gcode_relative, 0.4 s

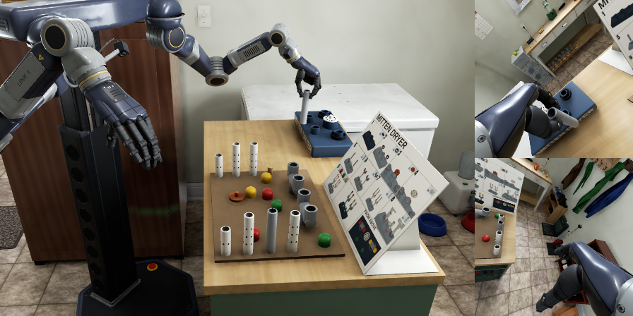R 464 -361 370, 0 0 -100, 100 0 0, 96, tips 15 -12 123, 21 106 124, 4 106 125, -13 107 122, -28 104 102. L 472 509 219, -1 -1 -100, -88 -47 1, 17, tips 15 -30 124, 24 -61 126, 7 -62 125, -10 -43 56, -22 -42 51. Base. Camera 1016 -884 756, -45 75 -48, 86 52 1

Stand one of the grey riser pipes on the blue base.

T2 G91 G1 X1.5 Y91.5 Z-3.9 A0.2 B0.1 C11.1 S2.4
